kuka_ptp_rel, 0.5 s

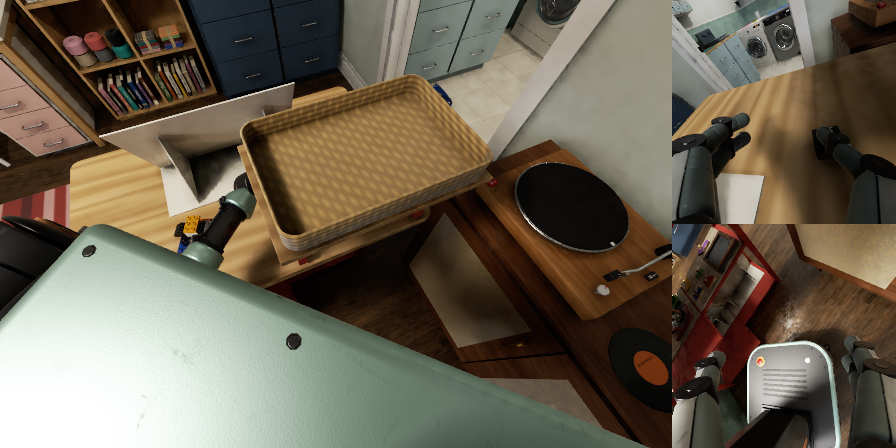R joints -42 2 81 69 -22 36, 170 -175 616, 48 34 -81, 0 -92 -39, 126, tips 0 -75 146, 12 74 147, -12 74 147. L joints -3 19 92 63 -34 14, 592 254 890, 81 -40 -42, -56 -72 -40, 73, tips 0 45 145, 12 -45 147, -12 -45 147. Torso joints 777. Base. Camera 110 24 1520, 44 18 -88, 37 -93 0

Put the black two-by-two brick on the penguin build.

R: PTP_REL {A1 0.00, A2 -0.01, A3 0.02, A4 -0.11, A5 -0.01, A6 0.09}
L: PTP_REL {A1 -4.84, A2 8.71, A3 3.43, A4 14.75, A5 -8.77, A6 -10.73}
L: GRIP(78.2)
L: SET_thumb({thumb_x 0.0, thumb_y 2.4, thumb_z 1.1})
